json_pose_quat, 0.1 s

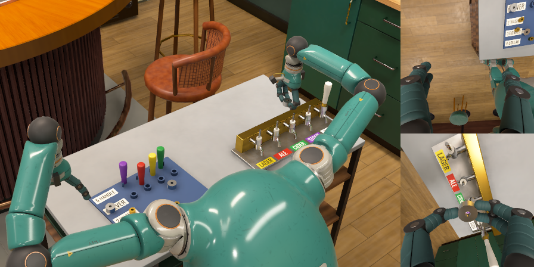R 488 -474 197, 2 -1 -100, 98 -18 3, 23, tips 0 -21 129, 12 19 130, -12 19 130. L 276 421 307, 0 -1 -100, 0 -100 1, 126, tips 0 75 145, 12 -74 147, -12 -74 147. Base. Camera -745 634 1335, 67 -41 -62, -50 -87 4
{"right": {"position": [0.488, -0.474, 0.197], "rotation": [0.011, 0.767, 0.642, 0.006], "gripper": 0.023, "thumb": [0.000, -0.021, 0.129], "index": [0.012, 0.019, 0.130], "middle": [-0.012, 0.019, 0.130]}, "left": {"position": [0.276, 0.421, 0.307], "rotation": [0.004, 1.000, 0.001, -0.002], "gripper": 0.126, "thumb": [0.000, 0.075, 0.145], "index": [0.012, -0.074, 0.147], "middle": [-0.012, -0.074, 0.147]}, "base": [0.000, 0.000, 0.000]}

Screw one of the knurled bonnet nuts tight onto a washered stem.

{"right": {"position": [0.497, -0.517, 0.187], "rotation": [0.014, 0.762, 0.648, 0.005], "gripper": 0.009, "thumb": [0.000, -0.013, 0.125], "index": [0.012, 0.011, 0.127], "middle": [-0.012, 0.011, 0.127]}}
